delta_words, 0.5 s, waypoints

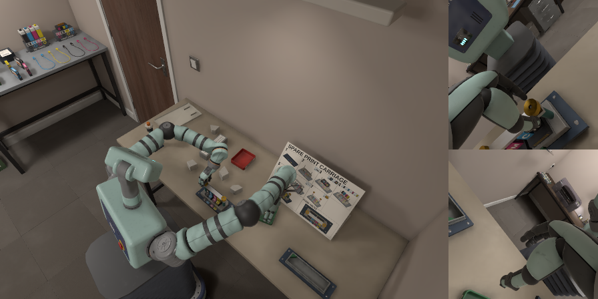R 196 1134 631, 0 100 1, -57 0 -82, 63, tips 13 2 105, 18 77 106, 3 77 105. L -112 1211 859, 0 100 0, 70 0 71, 21, tips 12 -16 104, 13 -62 105, 6 -36 62. Base. Camera 1314, -1 74 67, 100 1 0

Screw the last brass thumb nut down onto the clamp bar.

R right 0 tipaway 0 open 1t500499500i500500500m500500500 L down 2 away 1 ccw 64 open 1t500500500i500500500m500500500 B500500500
